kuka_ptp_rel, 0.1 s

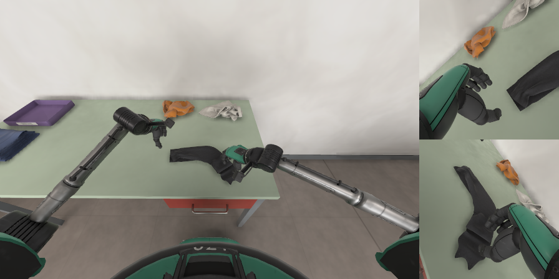R joints 27 51 -55 120 32 -50 26, 410 -85 873, 6 6 -100, 80 60 9, 37, tips 15 21 124, 21 73 125, 4 73 125, -13 74 122, -27 76 109. L joints 23 38 -26 113 25 -80 35, 500 206 938, -1 0 -100, -100 0 1, 52, tips 15 -13 124, 21 -80 125, 4 -81 125, -13 -81 121, -28 -83 110. Torso joints 334. Base. Head 0 46. Camera 99 0 1389, 66 0 -75, 0 -100 0

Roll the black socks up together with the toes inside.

R: PTP_REL {A1 -1.48, A2 0.51, A3 -0.04, A4 0.07, A5 -1.80, A6 1.60, A7 0.48}
R: GRIP(37.0)
L: PTP_REL {A1 -0.02, A2 0.01, A3 0.00, A4 0.07, A5 -0.03, A6 -0.04, A7 0.03}
